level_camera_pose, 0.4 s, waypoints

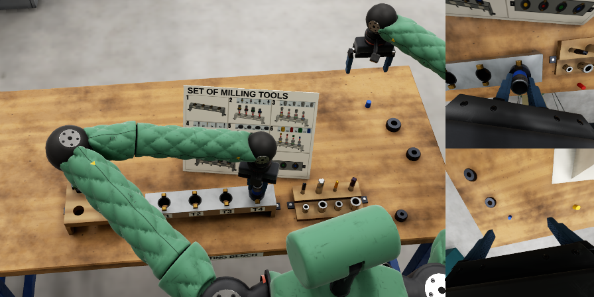R 457 1365 1264, 0 100 0, -100 0 -5, 110. L 101 1493 901, 0 100 0, 97 0 -25, 30. Base. Camera 2426, 0 82 57, 100 0 0
R614841566500600500400500495110 L525873475500600500597500475030 B500500500

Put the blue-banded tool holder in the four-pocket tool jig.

L525875476500600500597500475020
